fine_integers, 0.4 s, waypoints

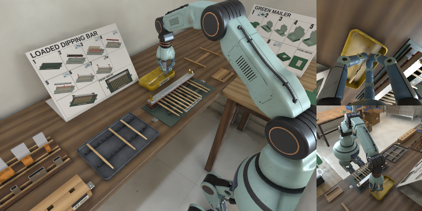R 549 -293 37, -1 -7 -100, -99 12 0, 2, tips 0 -13 146, 6 4 145, -6 4 146. Base. Camera 85 504 634, 39 -62 -68, -84 -55 2
54864,-29308,3659,20414,-23131,768,205,0,-1319,14596,559,393,14526,-566,420,14619,0,0,0

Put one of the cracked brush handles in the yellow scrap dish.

54861,-29341,1613,20410,-23132,780,0,0,-1228,14554,463,343,14429,-467,371,14520,7,-3,0
